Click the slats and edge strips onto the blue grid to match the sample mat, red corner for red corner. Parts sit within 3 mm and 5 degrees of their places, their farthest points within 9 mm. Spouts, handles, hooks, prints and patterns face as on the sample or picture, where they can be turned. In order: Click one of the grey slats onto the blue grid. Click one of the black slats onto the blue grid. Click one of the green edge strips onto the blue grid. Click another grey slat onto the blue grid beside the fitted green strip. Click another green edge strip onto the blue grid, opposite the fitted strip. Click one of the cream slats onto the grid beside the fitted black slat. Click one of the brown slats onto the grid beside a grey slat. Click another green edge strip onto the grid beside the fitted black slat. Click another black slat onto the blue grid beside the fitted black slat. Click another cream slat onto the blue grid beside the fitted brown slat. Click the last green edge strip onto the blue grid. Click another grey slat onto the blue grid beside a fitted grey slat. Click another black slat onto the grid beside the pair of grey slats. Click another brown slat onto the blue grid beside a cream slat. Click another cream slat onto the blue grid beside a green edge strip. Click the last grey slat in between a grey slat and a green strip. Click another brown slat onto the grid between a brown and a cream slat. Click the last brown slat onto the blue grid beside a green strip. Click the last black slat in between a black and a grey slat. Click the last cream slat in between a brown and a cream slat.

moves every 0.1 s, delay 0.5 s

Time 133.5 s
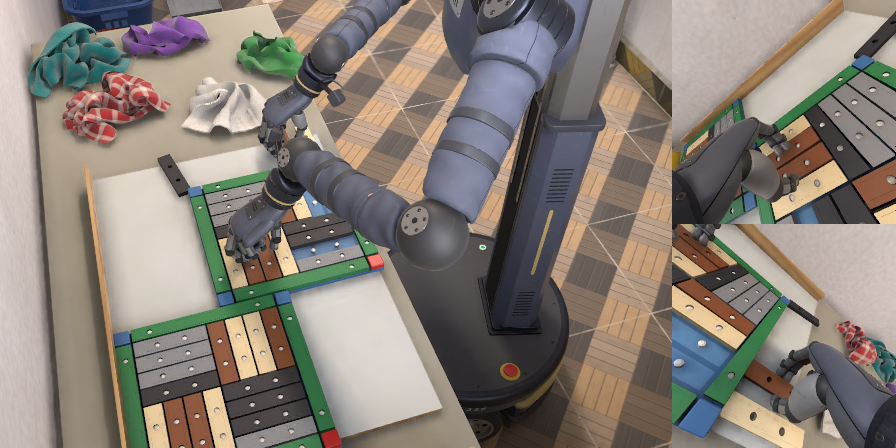C547 R470761548501600501405501470027t515526624i524570626m507566626r490540566l479540559e530714627 L460756473511599504595488530036t515479624i523428625m506428625r490459563l478460557e526684416

R498486499t502530489i499486496m499484493l501501498 L507520502i502492503m501493503r500501501
R499484495t502527490i498488496m500485494r500500497l501501498 L507507502i502491504m501491504l500501501
R502484491t501523492i498490497m500488495r500500497l500500498 L506494503i503490504m501491504e497493497
R506486487t501519494i499492498m500490496l500500498 L498487508500500497500i502492502m501493502
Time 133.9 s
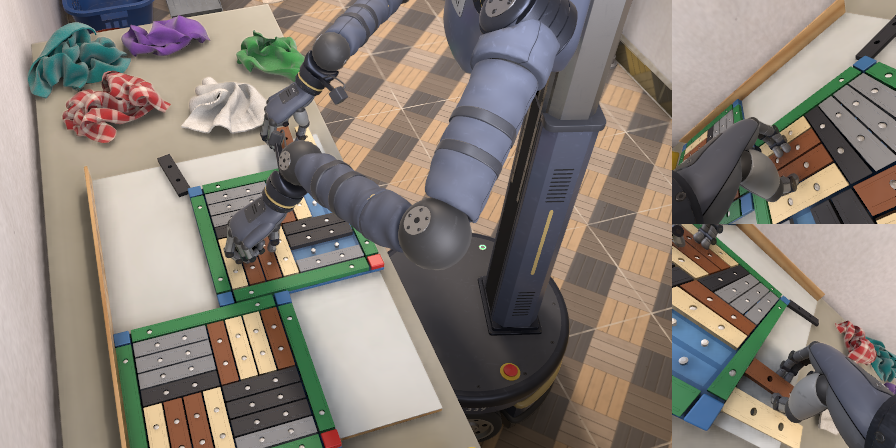C547 R471758548502600501405502469022t515528624i523566625m506565625r490540563l479540556e529713628 L459757473508600504595491530031t515479624i523433623m506433623r490459565l478460558e526684417

R510490484500500499500t501516496i500494499m500491497r500501498l500500498 L487483515500499500500i501497500
R512494482t500514496i500495498m500492497r500501498l500501498 L479485525500497501500i499502499m500502499
R513498481t500512497i499495499m500493498 L473490532499496501500i499504499m499504499
R513500480500500499500t500511497i499496499r499501499 L468496537499496501500m499504499
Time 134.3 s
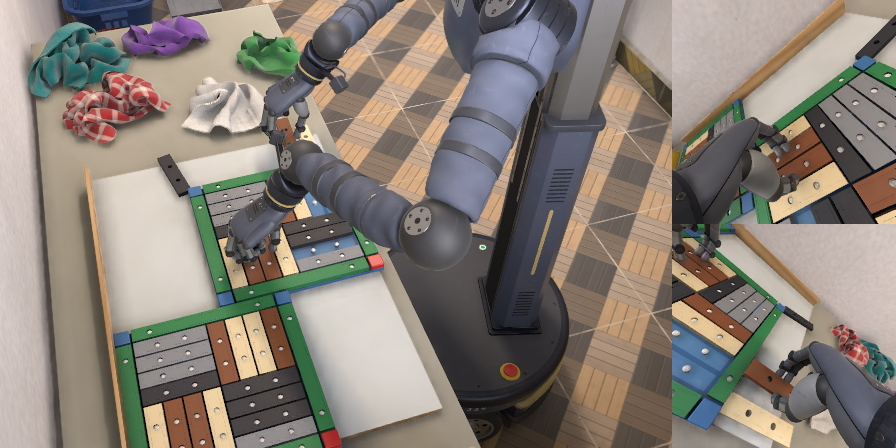C547 R471751545502600501405502470022t515528624i523566625m506565625r490540559l479541553e527713627 L461756474511599504595489530038t515478624i525425627m507425627r490460566l478461560e526683416

R513501479t500513497i499495499m499492497 L465499539499496502500e466511539
R513500479t500514496m499491496r499502499 L465499540499496502500e467508542
R513500480501501499500i499494498 L466499540499497502500e470506545
R513500480 L466500541499497502500e473505547
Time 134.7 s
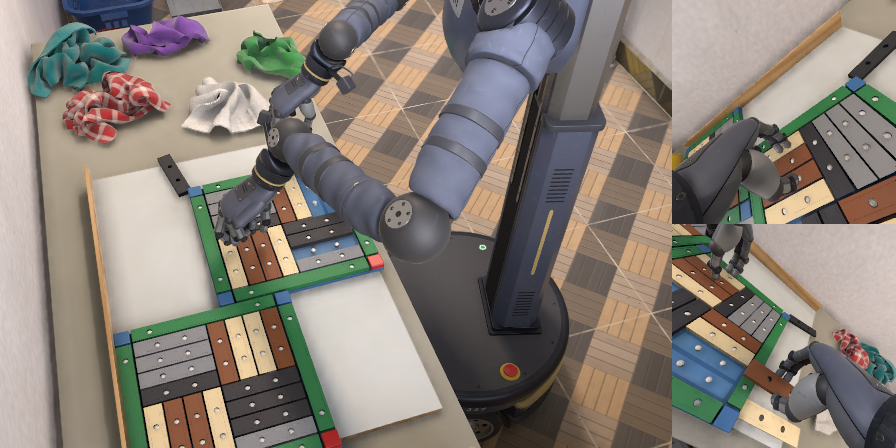C547 R476749538503600501405503470023t515528624i524566625m507565626r491541557l479541551e526715620 L453751483510599504594490534038t515479624i524426626m507425626r490460566l478461560e517686424

R513501479t501516495i500494498m500491496 L465500541499496502500e475502549
R513502480t501519494i500493498m499490496 L465501540499496502500e477499552
R513504480500500499500t501520494i499492498m499489496 L466502539499496503500e481496553
R513509482t501522493i499491498m499488495 L469507536499496503500
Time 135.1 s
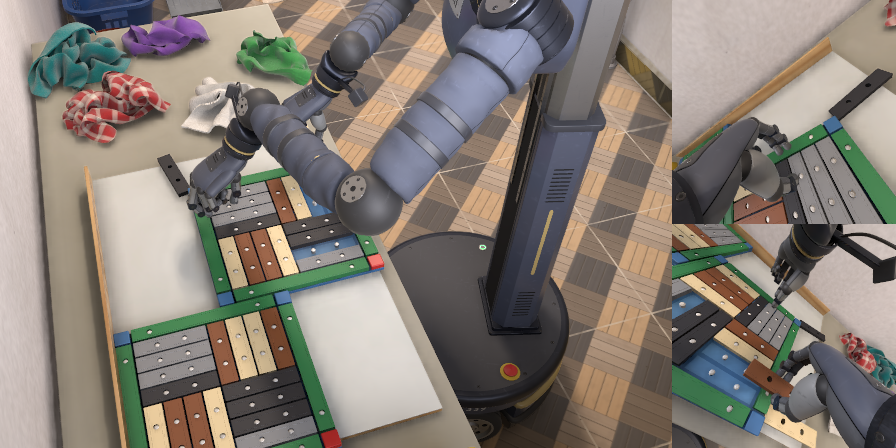C547 R482749528505600502405505471023t515527624i523566625m506565625r490543556l478542551e527718612 L436750503507600503592493539036t515479624i524427626m506427626r490460566l478461560e503690442

R510512485 L474511531500496502500
R507511489 L481511523500497502500
R505508492t501521493 L488509515499498502500
R503505495t501520494 L494506506
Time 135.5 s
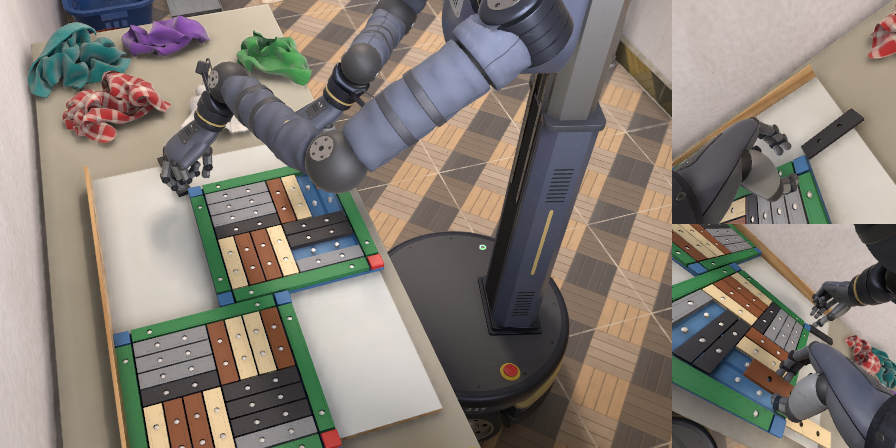C547 R487750521505600502405506471023t515528624i524566625m506565625r490543556l478542551e528720603 L423751518505600502590495544036t515479624i524427626m506427626r490460566l478461560e493690465

L498502501
Rt501519495i499493498m500489496
Rt501518495
R500500501500500499500t501517495i499494498m500490496 L500501500
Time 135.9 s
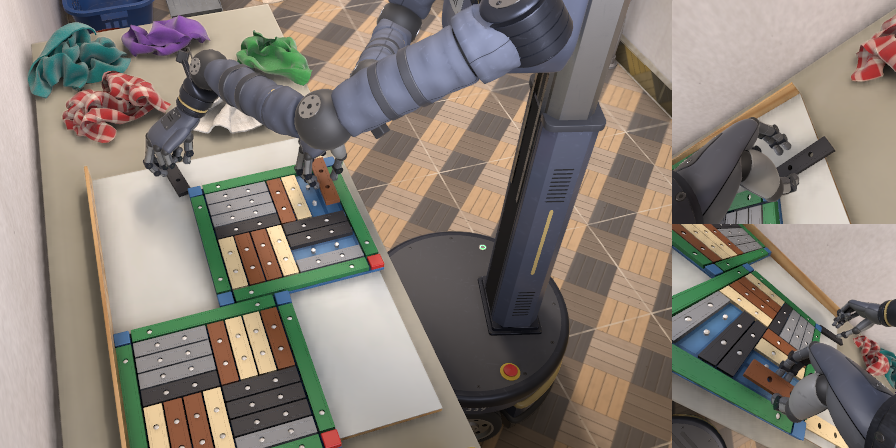C547 R490755515506600502405506471022t514528624i524566625m506565625r490543556l478542551e530722599 L414755529503600501587497548036t515479624i524427626m506427626r490460566l478461560e491688484

R500502501t501516495e496499502 L500507500
R499504500500499499500t501515495m499491496 L501513500500500501500
R499506500 L501514500
R499506500t501512497i499496499m499493498 L500511500e500499504
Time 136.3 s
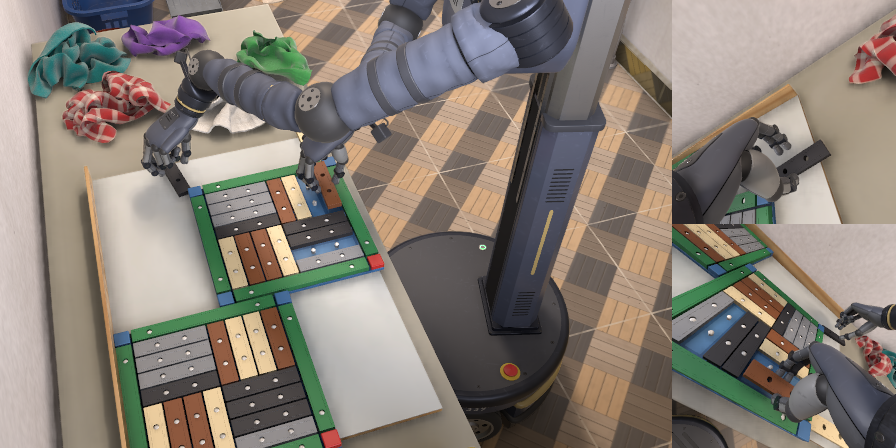C547 R490755515506600502405506470023t514528624i524566625m507565625r490543556l478542551e530722599 L413755529502600501587498548036t515479624i524427626m506427626r490460566l478461560e491688485

R500504500t500504500i500499500m500498500 L500507500e497496502
R500503500t500499500i500501500m501501500 L500504500t500497501i500506500m500505500e497496501
Rt500498500i500502500m501502500 L500503500t500496500e498497501
R501501500500500499500t500497500i500503500m500503500 L500504500t500496500i500507500m500506500e499497502
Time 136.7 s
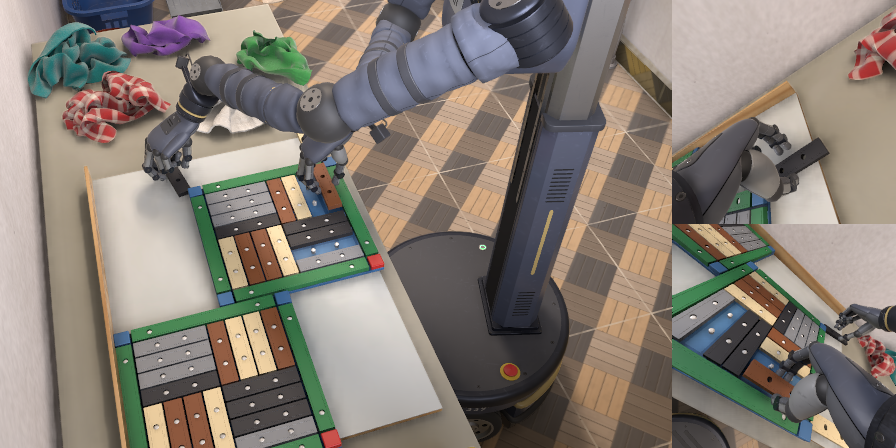C547 R490757515507600502405507470023t514527624i524566625m507565625r490543556l478542551e529721599 L414760529501600501587499548036t515479624i524427626m506427626r490460566l478461560e492690486

R501497501500500498500t500495500i500504500m500504500 Lt500495500i499507500m500505500
R503493501501500498500t501494500i500504500m499505499r500500503l500499502 L502504501501500499500i499506499
R509492503501500497500t501497500m500503499r500499504l501498505 Lt500496499m500503499
R514496505501500497500r500498507l500499504 Lt501484495i499512496m500508496r500500498l501499498
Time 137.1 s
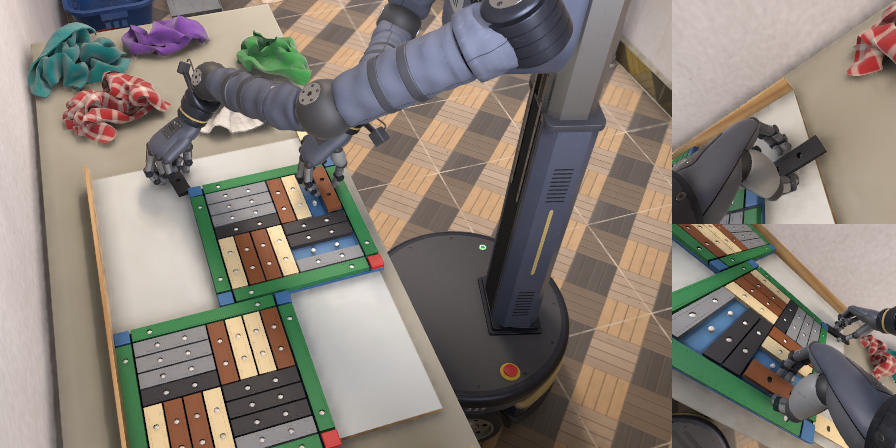C547 R490758515507600502405507470026t514527624i524567625m507567626r490543556l478542551e529722600 L413761529500600500587499549032t515477625i524429626m506431626r490460566l478461560e491688487

R512502505501500498500r500499504l500499502 L503502501t502474490i498514495m499513494r500500497l501499497
R506508503r500501503l500500502 L503498501t502477492i498513496
R502510501m499500500r500500502 L501490500t502475491i498514496m499514495r500500497l501499497
R501512500r500500502 L500483499t502474491i499515496r500500497
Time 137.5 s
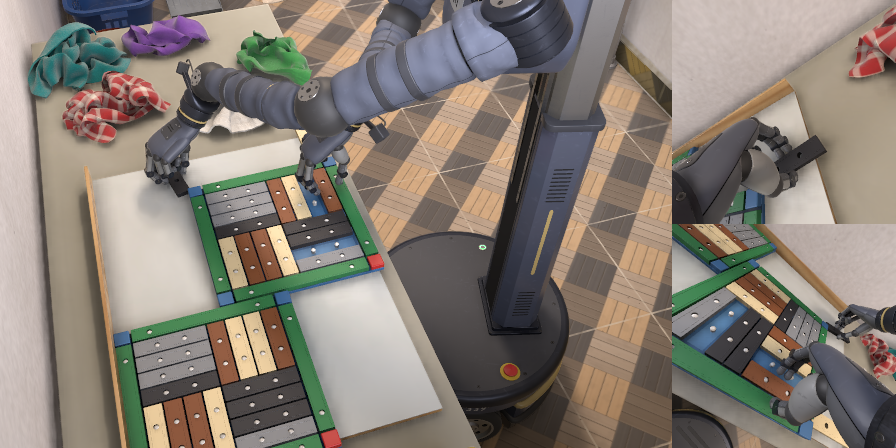C547 R492756516510599503405511470036t515521624i524572625m507572625r490542558l478540553e529722599 L413761529500600501587499549025t515474625i524433626m506434626r490460566l478461560e490687487

R502515501l500500502 L505481496500505500500i499514496l500500498
R503517502i501503502m500502502r500500502 L511482492500511500500t502476492i499513497m500513495r500500497l500500498
R503517502i501504502m500504502 L518483487500515499500t502480493i498510497m500510496l500500498
R504515502i502506503r500499501l501500501 L523484484500518499500t501483495i499508498m500508497r500499497l500499498
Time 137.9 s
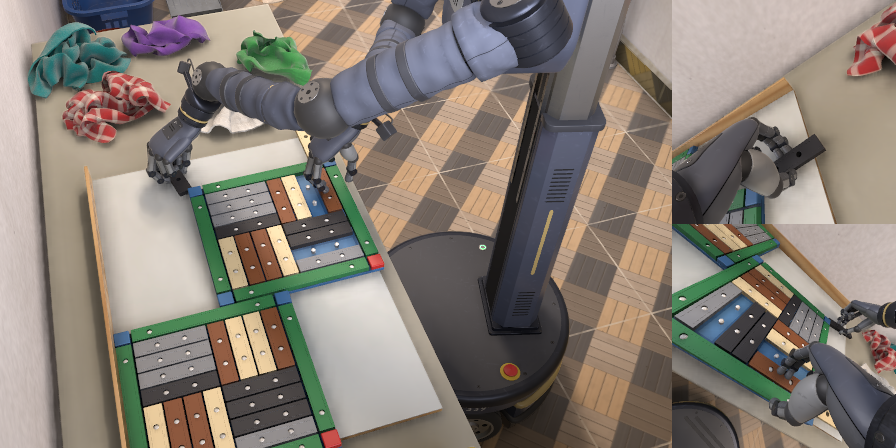C547 R495757517511599503405511470035t515521624i523571624m507571624r490542563l478540556e532722600 L414760529501600501587499549022t515472624i523434625m505435625r490460563l479460556e490687485

R504505503i502508503m500507503 L527491481500519500500t501487496i499507498m500507497r500499497l500499498e509495447
R504494503i502509503 L530497479500519500500t501489497i499506498m500506498l500499498
R500487504i502507502m500505502l500499501 L531500479500519499500t501490497i499505498r500499498
R497483507i501502500m500501500 L532500480500519499500t501488497
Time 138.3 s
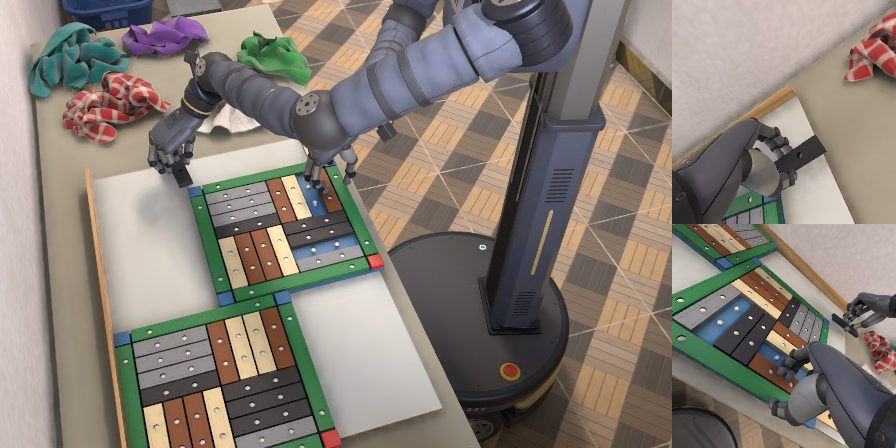C547 R494757516509600501405509470032t515521624i523567624m506568624r490541565l478540558e532722601 L418752526501600501593499536022t515472624i524435626m506435625r490460560l479460554e490686472

R496486512500500501500i499497499m500498499 L532500481500519499500t501483495i499508498m500508497r500498499
R494490515e494495514 L532500481500520499500t502478493i499510497m499511495
R492495518500500501500i499497499m500498499 L532500480501519500500t502476492i499511497m499512495
R491499519500500501500 L531501480501519500500e521485465
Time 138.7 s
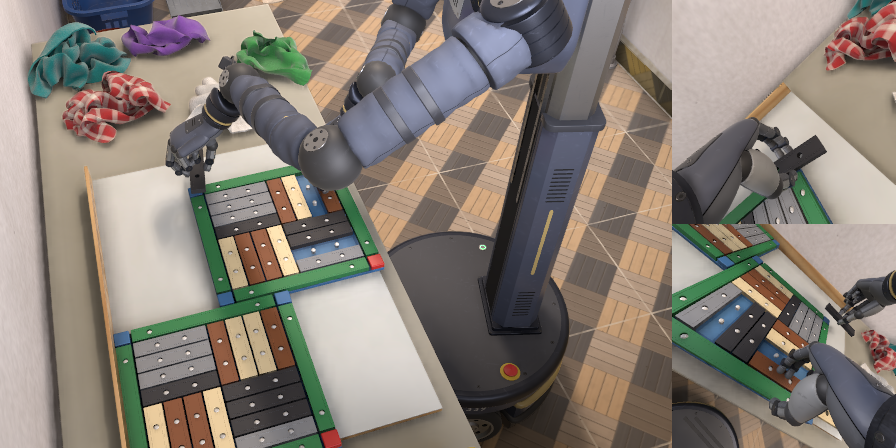C547 R495754517511599503405512470039t515521624i525576627m506575627r490540566l479539559e531722600 L431749517501600500600499509023t515473624i524435625m506435625r490459557l478459551e495685450

R492501519500500501500 L531501480500519499500i498511497
R493500519499500502500 L531499480500519500500
R492500519 L532500480500519500500
R492500519500500501500 L531501480500519499500t502479493m500511496
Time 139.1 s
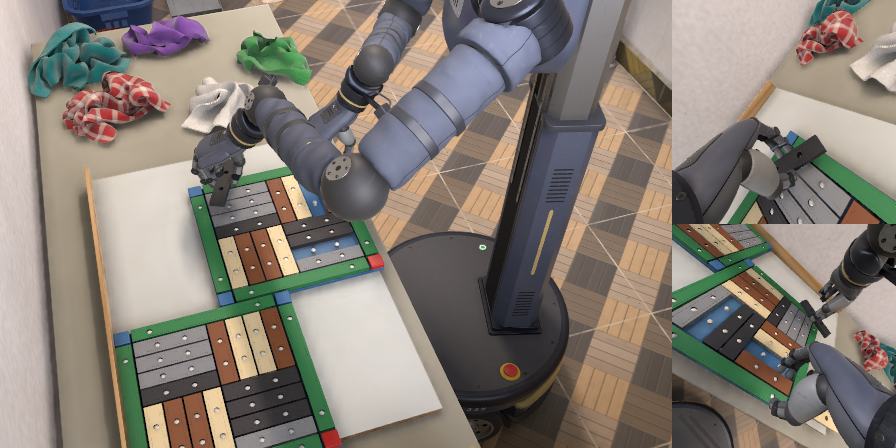C547 R493750524510599503405511470037t515521624i524573626m506573626r490540566l478539560e529721606 L445749509501600500598499480022t515472624i524435625m506435625r490457556l478459551e504681433

R492500519500500501500 L531501480500519499500t501480494i499510497
R492500519499500502500 L531500480500519500500t501481494m500510496
R493500519 L531500480500519500500
R492500519500500502500 L531500480500519500500t501482495i499509498
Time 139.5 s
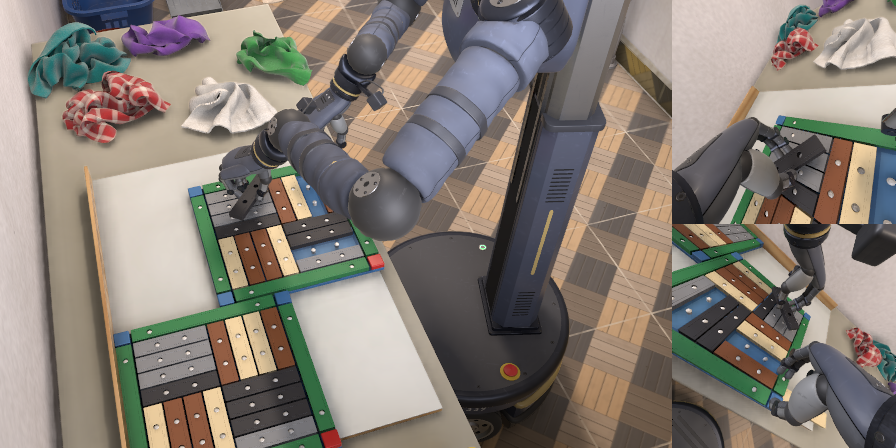C547 R489750532508600502405508470036t515521624i524572625m506573625r490540566l478539560e530719614 L458749500501600499588499453022t515472624i523435625m506435625r490457556l478459551e513674420

R492501519500500502500 L531502480500519500500t501483495i499508498m499509497
R492503519 L531505481500519499500e509476490
R493507517499500501500 L528509483499520499500t501484496i499507498
R494511515 L523512485499519500500e499485498
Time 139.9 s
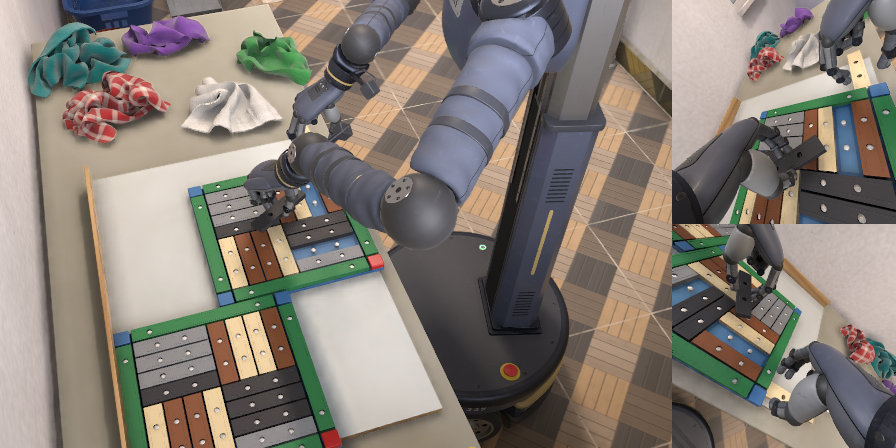C547 R486750540506600501405506470036t515521624i524572625m506573625r490540566l478539560e532716622 L472750491501600499571499430022t515472624i524435625m506435625r490457556l478459551e522666410

R495512512500500501500 L517512488500515500500e500493499
R497509507500500501500 L511509492500512500500m500508497e502500499
R499505503500500501500 L505505496
Lt501485496
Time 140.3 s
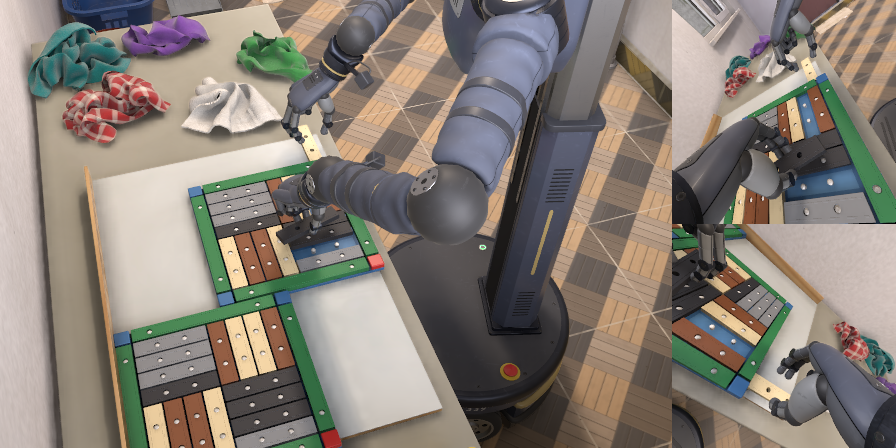C547 R483751548504600501405504470036t515521624i524572625m506573625r490540566l478539560e533714630 L485752482501600498548498412023t515473624i524435626m506435625r490457556l478459551e527657406

Li499506498m500507497
Lt501486496
R500501500 L500500501500501500500t501485496
R501504500 L500500501501501500500t501484496i499507499m500508497
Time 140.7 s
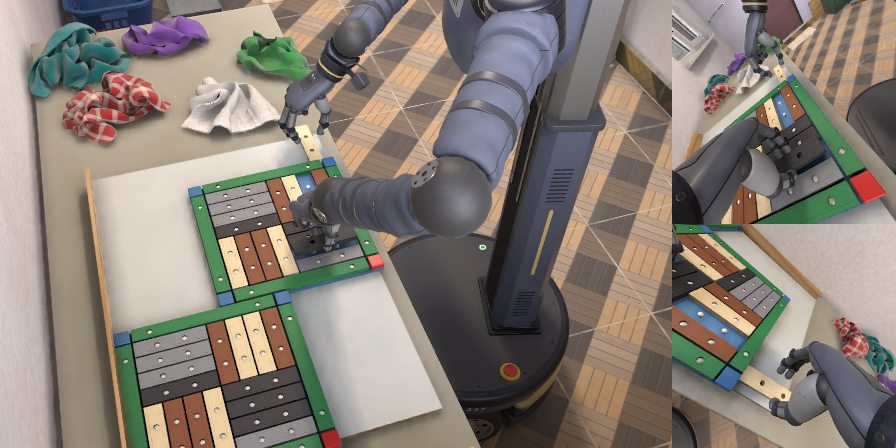C547 R481755551503600501405503469036t515521624i524572625m506573625r490540566l478539560e535712633 L490756479500600498532498405023t515473624i524435626m506435625r490457556l478459551e528656405

R501508500499500501500 L499501501501501500500t501481494i499508498m500509496
R501510500e501499502 L499502501501501500500i499509498m500510496e501505500
R501510501 L500503501t501482495i499508498e503507500
R500508500 L500504500t501483496m499509497
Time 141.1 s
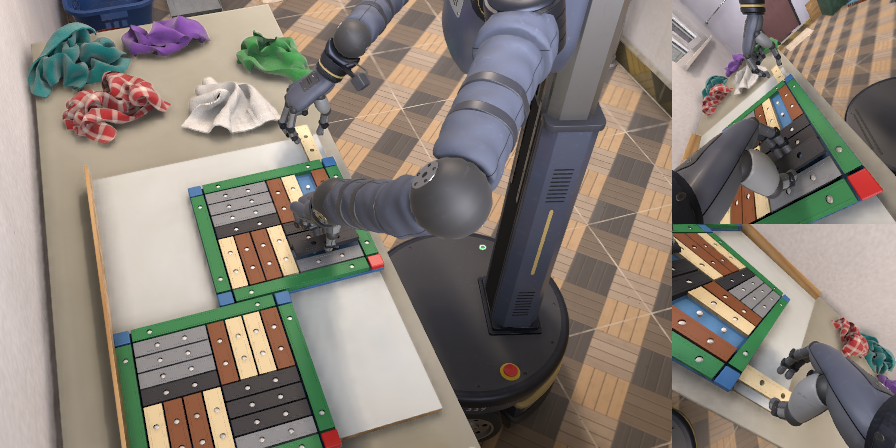C547 R481756551502600501405502469036t515521624i524572625m506573625r490540566l478539560e535712633 L490756479500600498531498405023t515473624i524435625m506435625r490457556l478459551e527656405

R500507500 L500504500t501488497i499506499m499507498
R500506500 L500503500t500496499i500502499m500502499
R500504500t500503500i500496500m500496500 Lt500501500i500499500m501499500
R500502500t500504500i500495500m500495500 Lt500501500i500497500m501498500
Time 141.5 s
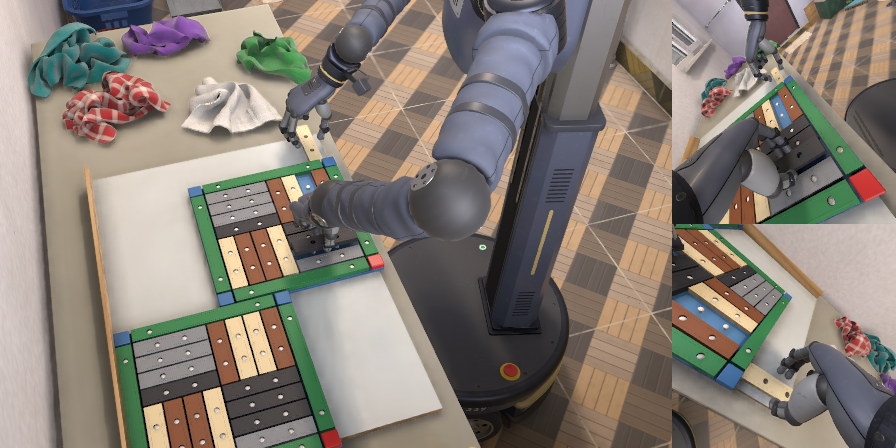C547 R481760552501600500405501469036t515521624i524572625m506573625r490540566l478539560e536712634 L490757479500600499530499405023t515473624i524435626m507435625r490457556l478459551e528657405

R500503500i500495500 Lt500503500i500496500m500497500
R501503500t500503500i500494500m500495500 L501498499497500498500t500504500i500494500m500496500
Rt500503500i500494500 L501495498494500498500t500505500i500492500m499494500r500502504l500500503
Rt500503500 L503494491493500498500t500503500i500495500l500501503
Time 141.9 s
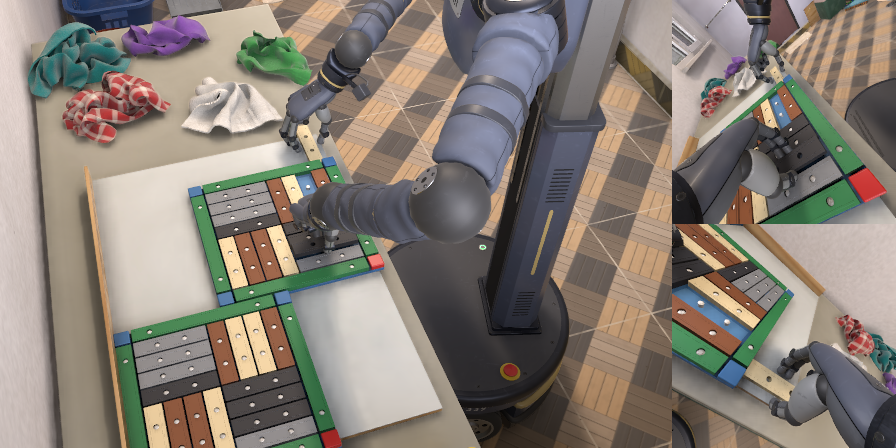C547 R481762551501600500405501470035t515522624i524572625m506572625r490540566l478539560e536713634 L489757479500600500530500405024t515474624i524435625m507434625r490457556l478459551e527658405

Rt500505499i500495499m500498499 L505497485493500498500t500501500i500498500r500502507l501502506
R503501500t501517495i499490496m500492496r500500498l501501498 L505502487495500498500i500501500r500500504l501501503
R503499500t502528490i498484495m500486494r500500497 L503507494r500500504l500500503
R501493500t503528489i498485495m500485493l501501497 L501510498l500500502
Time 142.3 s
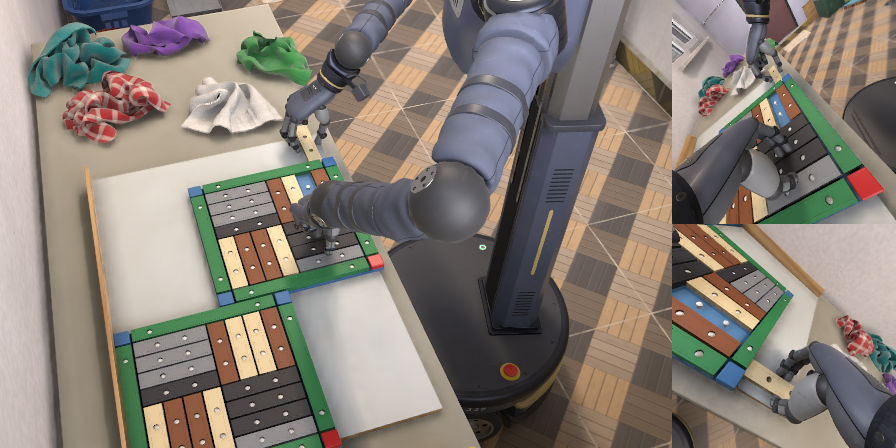C547 R481762551501600500405500470027t515525624i524569626m506566625r490540566l478539560e536713634 L490756479502600495530495405033t515478624i524429625m507430625r490457557l478459552e527657406

R500487500t503529489m499485494r500500497l501500497 L501514498r500500502
R499485500r500500497 L501517497r500500502
R499485498t503528490l500500498 L501519495i500496501l500500501
R498484495t503525491i498487496m500487495r500500497l500500498 L502519494i501494502m501495502r500501501
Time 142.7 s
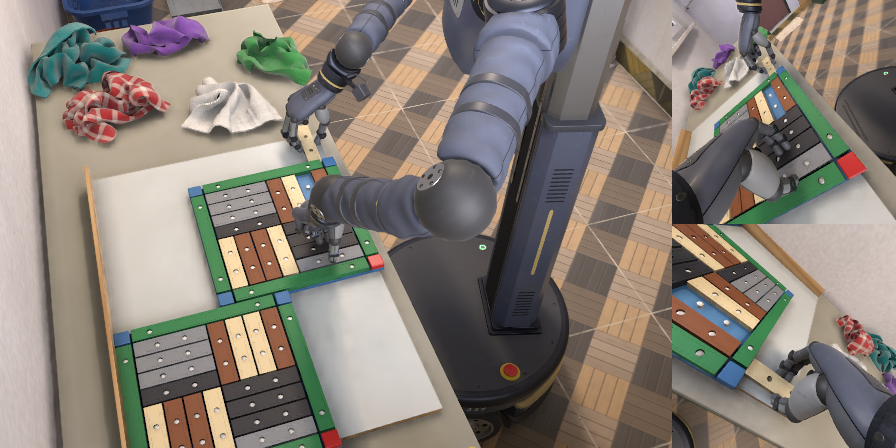C547 R481761551501600500405501470023t515528624i524566625m506565625r490540564l479539558e536713634 L491757474504599489530488405036t515479624i524428625m506428625r490459563l478460557e529656405

R498483490t503522493i498489497m500488496l500500498 L502516492i501491503m501493503
R498486484501500499500t502519494i499491497m500490496r500501497l500501498 L502505492i501490504m501491504
R499490479t502517495i499492498m499491497l500501498 L502493491t500504500i501484504m501486504l501501501e504492497
R501495476t501515496m499492497r500501498 L502486491498496499500t500512500i500475502m501477502
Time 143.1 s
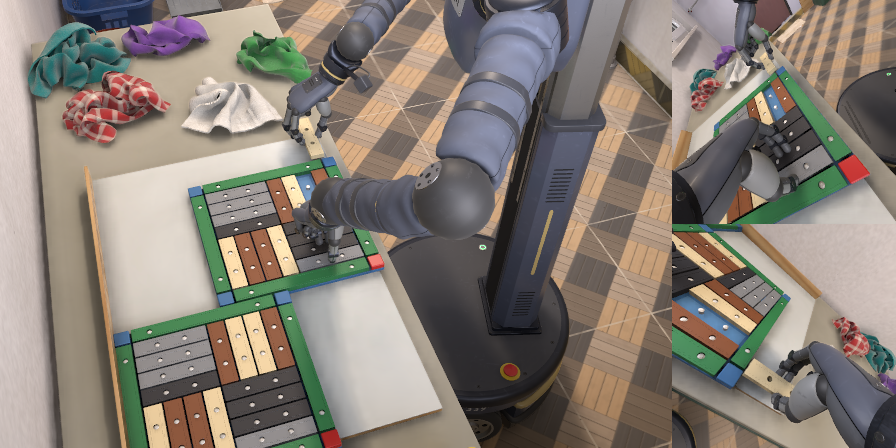C547 R482755552501600500405501470022t515528624i524565625m506565625r490540561l479540555e535712634 L491758476503600491530491405031t515479624i523434623m506433623r490459565l478460558e528657405

R502498476t501514496i499493498r500501498l500501498 L502482490500490500500t500513500m500481500
R502499476500501500500m500492497 L504485486501486501500i499494499m500493499
R502499476t501517495i499492498r500501499l500501499e493505477 L505489481502483501500i500503499m499502499
R502500475t502520494i499491498m500490496r499502499e493504478 L505488476502482501500i500505499m500505499
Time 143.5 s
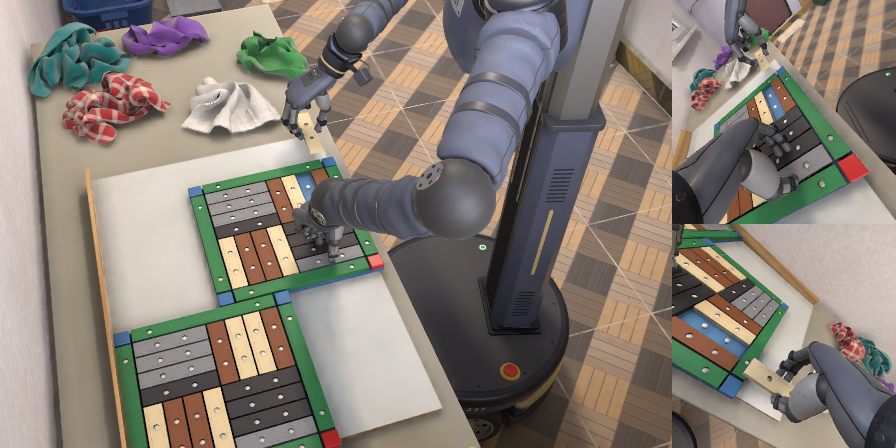C547 R481750546502600500405502470023t516528624i524566625m506565625r490541558l478540553e532714628 L491756474504599490530489405039t515479624i524426626m506425626r490460566l478461559e529656404

R500500475t502521493i498490497 L504484474502482501500
R501500476t502523492i498488496m500487495 L505481475502482502500i500501500m500501500
R502500477t502522493i498488497 L506480476502482502500
R502502476 L506480475501482502500
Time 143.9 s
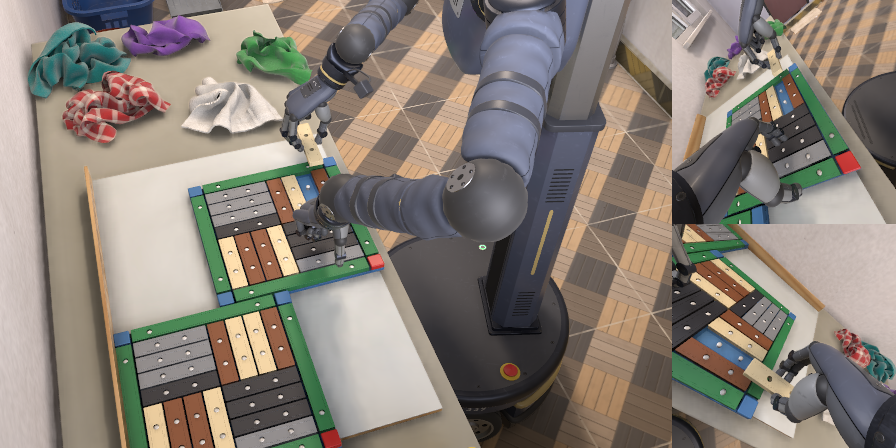C547 R482749535502600501405502470023t515528624i524566625m506565625r490542556l478542551e529717618 L493750468505600492548490413066t515492624i523411626m507411626r490460566l479461560e540652400

R502505476500501500500 L505481475501482502500
R501509478t502521494i499490497m499489496 L505484477502482502500
R501512482t501518495i499491498m499490497 L504486481502483502500
R501511487t501517496i499492498m499491497 L503489487501485501500
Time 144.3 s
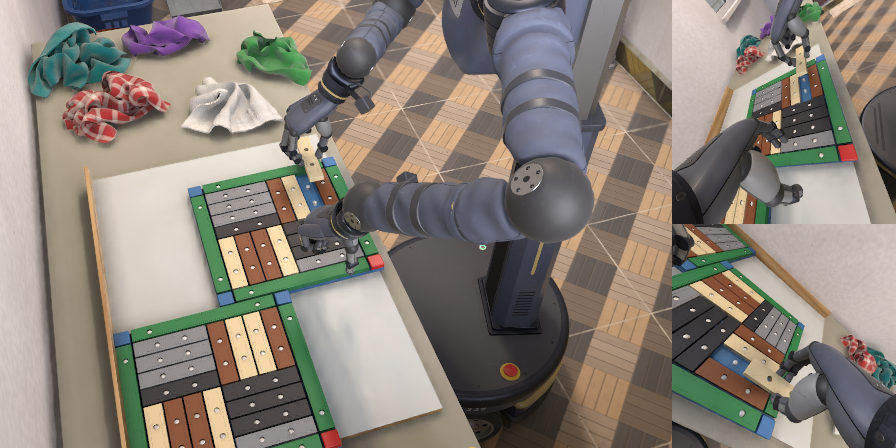C547 R482749525502600501405502470022t516528624i523565625m507565625r489543556l478542551e527719608 L495743457504600496570495429064t515492624i524414625m507413625r490460566l479461560e558648397

R501508492t501515496i499493498m500492497 L502493491500489501500e517502503
R500505496t501513496i500494498m500493497e498500498 L501497496500494501500
Rt501511497i500495499m500494498 L501499499
Rt500510498i500496499
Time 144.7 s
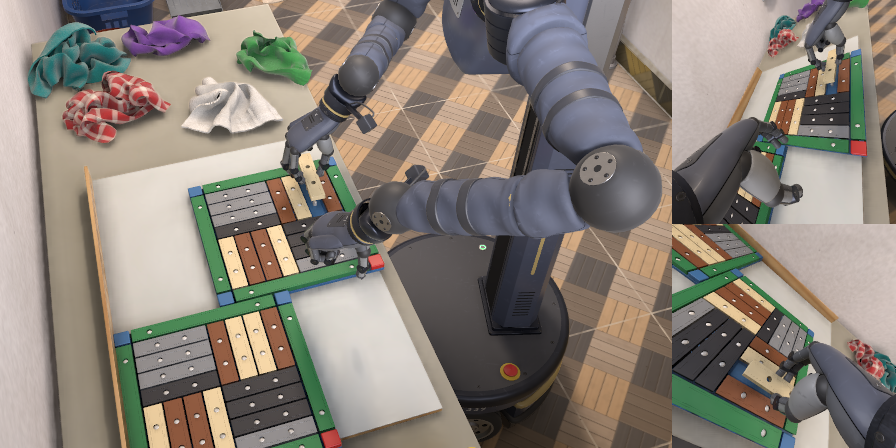C547 R483753515502600501404503471023t515527624i523565626m506565625r489543556l478542551e527720599 L497735447501600500587499450064t515492624i524414625m506413625r490460566l479461560e573644398

Rt501513497i499495499
Rt501514496i499494498m499493497
R500502500500499501500
R500504500500498501500t501513497
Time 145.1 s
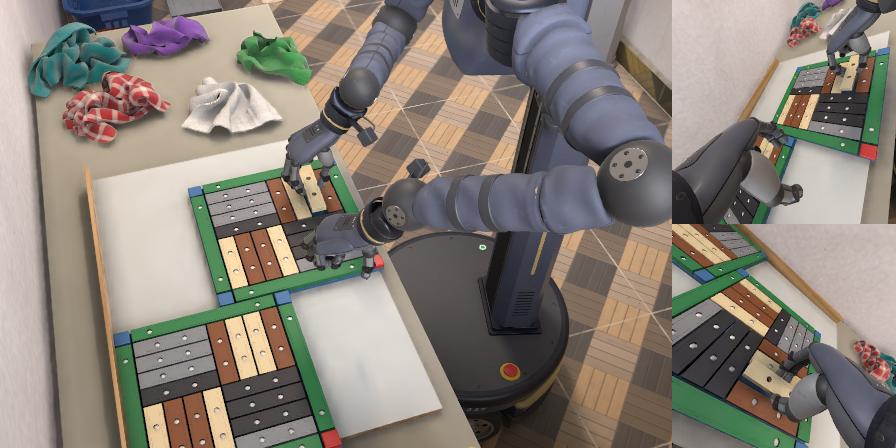C547 R483755513502600501404502471023t515527624i524565626m506565625r489543556l478542551e526721597 L497733445500600500592500460064t515492624i524414625m506413625r490460566l479461560e578644399

R500505501500498501500t501514496m500492497
R500505501t501512497m500494498
R500505500t500504499i500498499m500498499
R500503500t500499500i500501500m500501500
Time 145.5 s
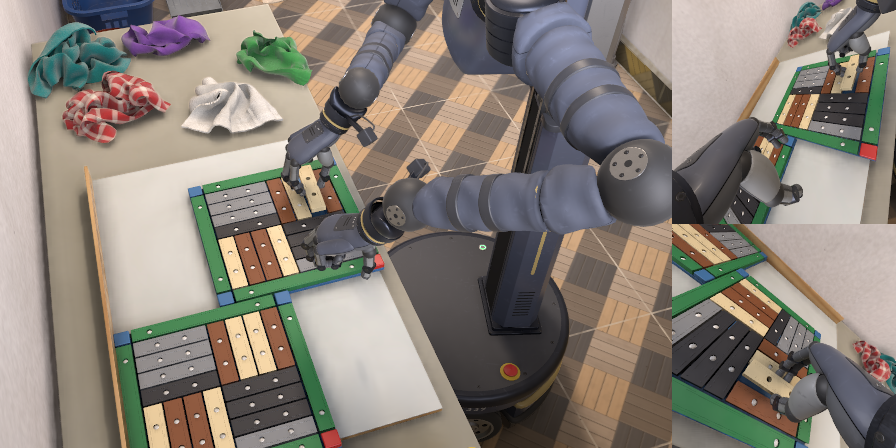C547 R483756513501600501405502470023t516527624i524565625m506565625r489543556l478542551e527721597 L497733445500600500592500460064t515492624i524414625m506413625r490460566l479461560e578644399

Rt500498500i500503500m500503500
R500501500500500499500t500497500i500504500m500504500
R501498501501500497500t500496500i500506500m500505500
R502495501502500495500t500495500i500507500m500507500r500498504l501498504
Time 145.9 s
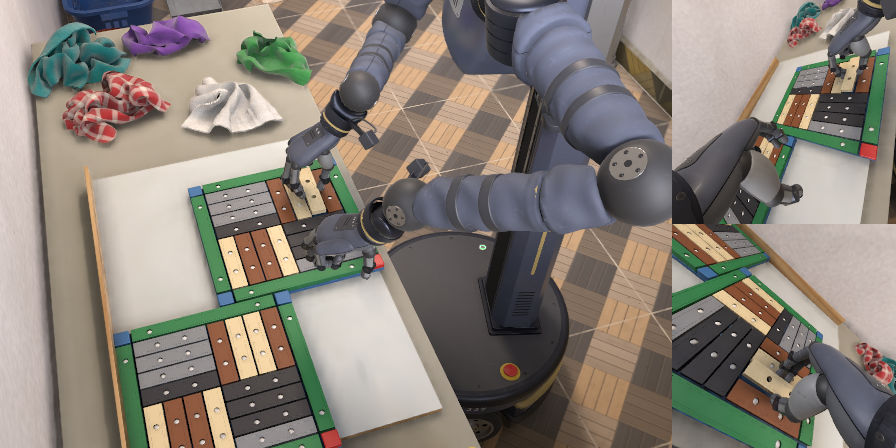C547 R483757513501600501405501469024t515526624i524565625m506565625r489543556l478542551e527721598 L497733445500600500591500460064t515492624i524414625m506413625r490460566l479461560e578644399

R508494502502500493500t500498500m500505500l500499503
R514496505502500493500i500501500m500502500r500498507l501498506
R513502505501500495500r500500504
R507507502r500500503l500500503
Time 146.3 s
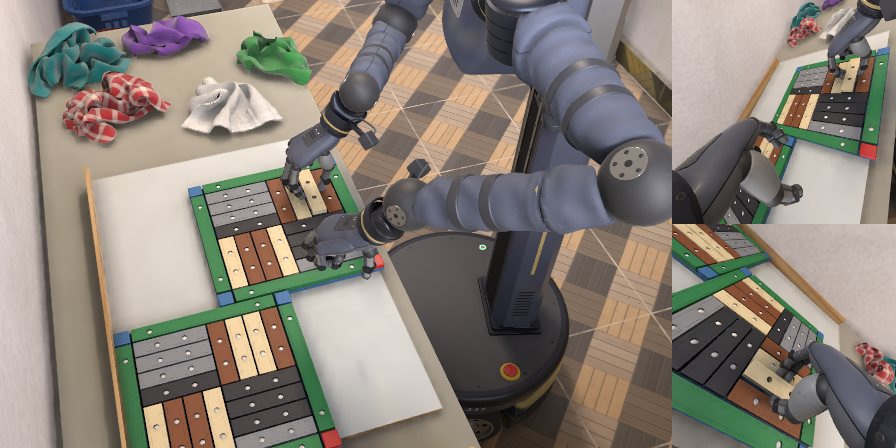C547 R483757513503600501405503469030t515523624i524569625m506568625r489543556l478542551e527721598 L497733445500600500591500460064t515492624i524414625m506413625r490460566l479461560e578644399

R502510501r500500502l500500502
R501512500r500500502
R502516501i500501501m501501501r500500502
R503518501i500503502r500500502l501500501
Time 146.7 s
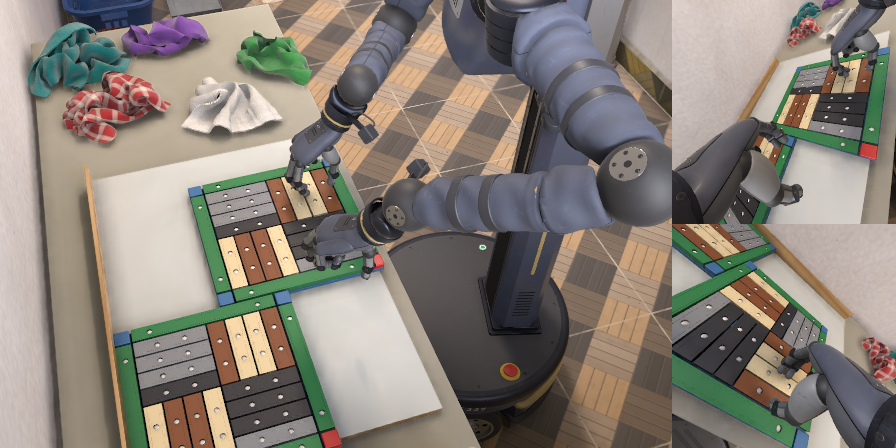C547 R488756514511599503406512469037t515521624i524572625m506573625r490541562l478539556e527721597 L497733445500600500591500460064t515492624i524414625m506413625r490460566l479461560e578644399

R504518502i501505502m501504502
R504515502i501506503m501506503r500499501
R505505502i501508503m501507503
R504494504t500496500i501513503m501512503e495498500
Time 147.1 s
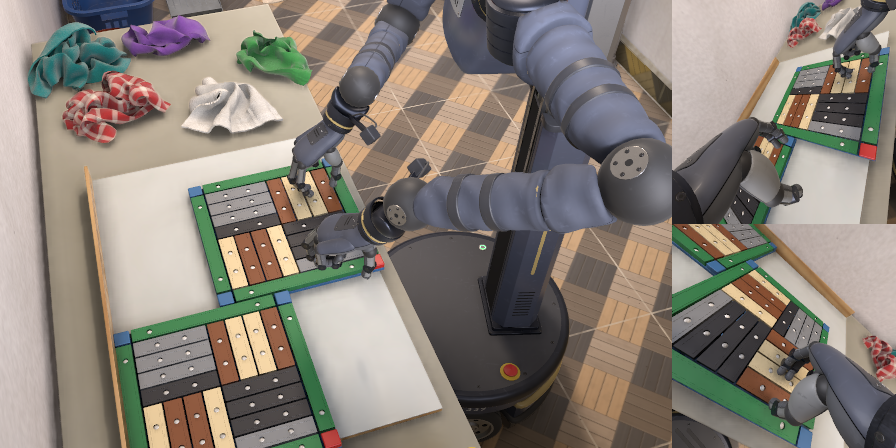C547 R487757514510600502405510469033t515521624i523569624m506569624r490541564l478539558e528721597 L498733445500600500591500460064t515492624i524414625m506413625r490460566l479461560e578644399

R501487509502500498500t500488500i501522501m501521501e494497506
R498482517500500500500t500487500i500518499
R497483527499500502500t500490500i500507499m499507499
R496485536499501502500i500498499m499499499
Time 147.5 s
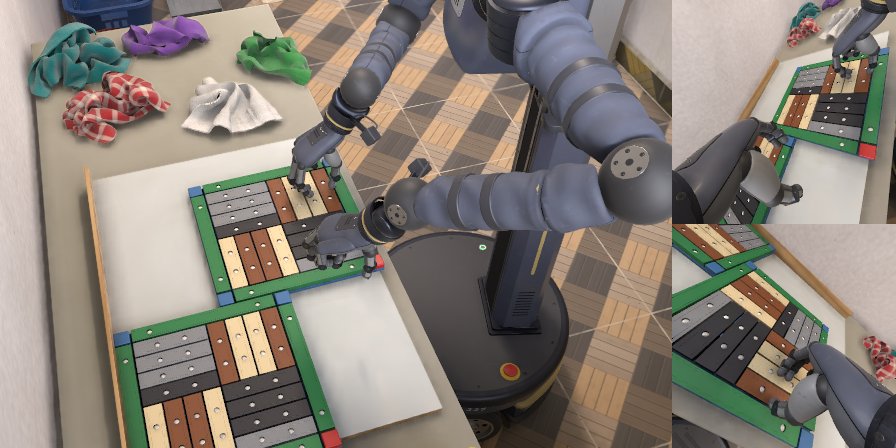C547 R488757514509600502405510469034t515521624i523570625m506571625r490540566l479539559e528721598 L498733445500600500591500460064t515492624i524414625m506413625r490460566l479461560e578644399

R495483541499501502500
R495479544500500503500m500498500e501490541
R495477545500500503500m500499500e501486543
R494477545499501503500e503484542
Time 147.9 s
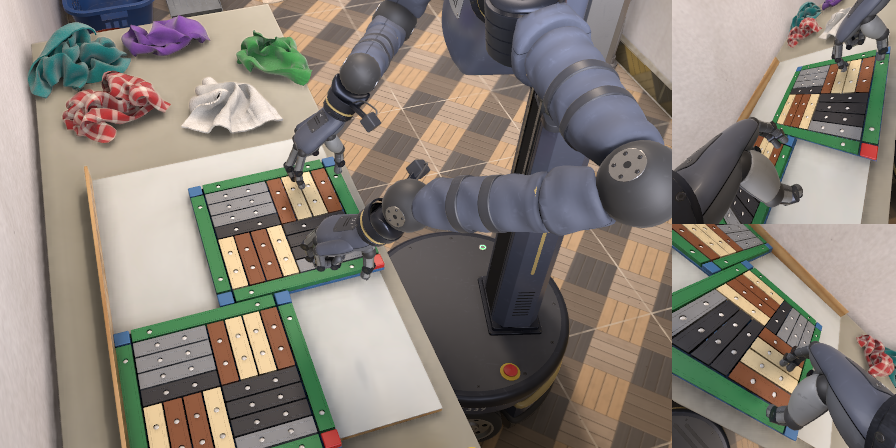C547 R487751521509600502405510469066t515509624i524590626m507590626r490540566l479539559e527720604 L497733445500600500591500460064t515492624i524414625m506413625r490460566l479461560e578644399

R495479541499501503500
R496482535499501503500
R497487525
R498492516500500501500
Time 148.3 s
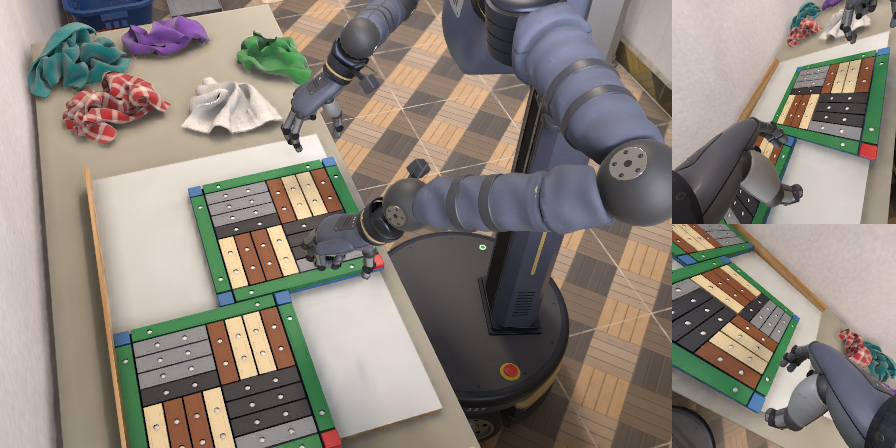C547 R485742540505600501405505470065t515507624i524587625m506587626r490540566l479539559e529716621 L497733445500600500591500460064t515492624i524414625m506413625r490460566l479461560e578644399

R499496508500500501500
hold
hold
hold
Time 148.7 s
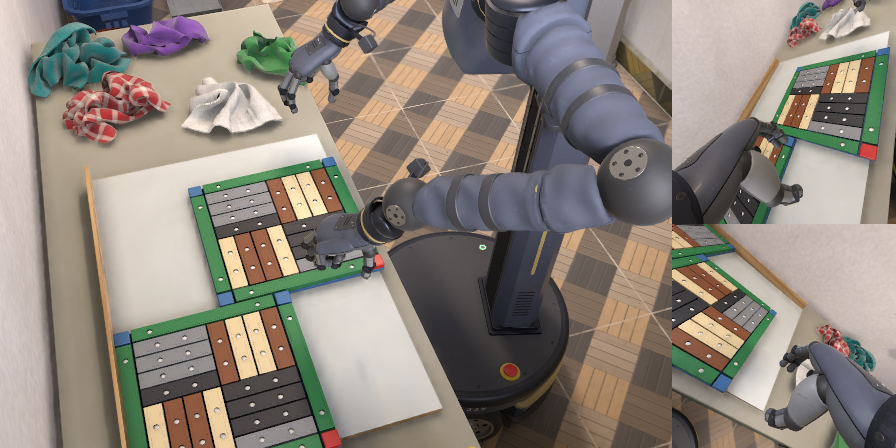C547 R484734555501600500404501471065t515507624i524587625m506587625r490540566l479539559e532710635 L497733445500600500591500460064t515492624i524414625m506413625r490460566l479461560e578644399

hold
hold
hold
hold
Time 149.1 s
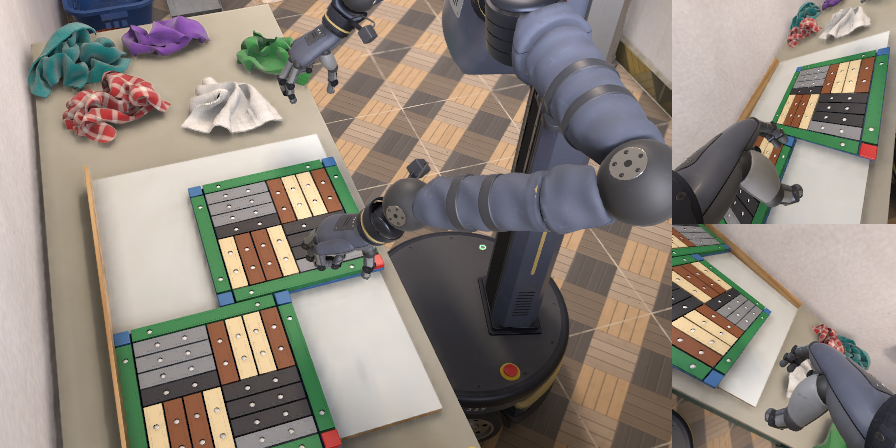C547 R483733557500600499404500471065t515507624i524587625m506587625r490540566l479539559e532709638 L497733445500600500591500460064t515492624i524414625m506413625r490460566l479461560e578644399

hold
hold
hold
hold
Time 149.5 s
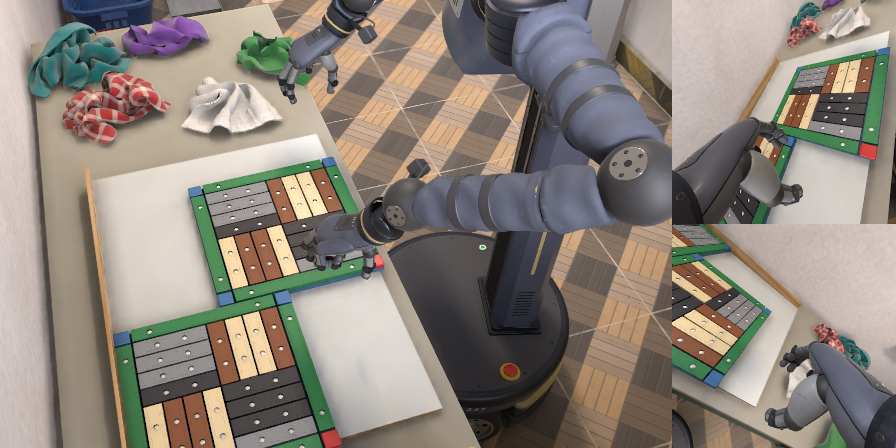C547 R483733557500600500404500471065t515507624i524587625m506587625r490540566l479539559e532709638 L497733445500600500591500460064t515492624i524414625m506413625r490460566l479461560e578644399

hold
hold
hold
hold
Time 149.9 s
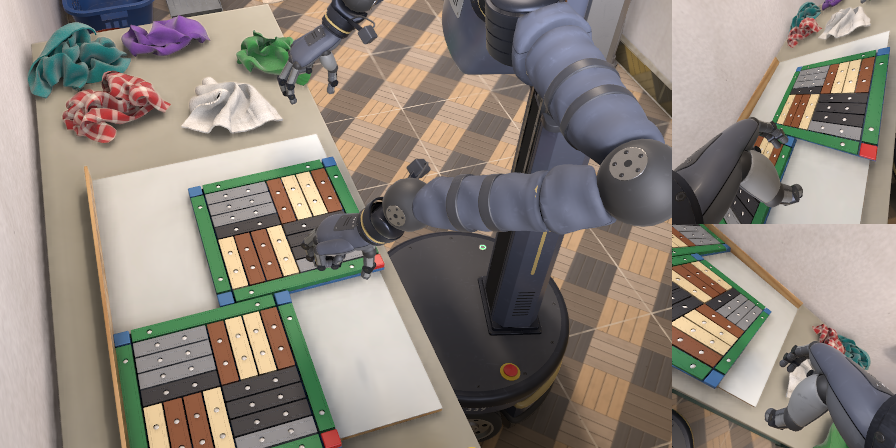C547 R483733557500600500404500471065t515507624i524587625m506587625r490540566l479539559e532709638 L497733445500600500591500460064t515492624i524414625m506413625r490460566l479461560e578644399

done
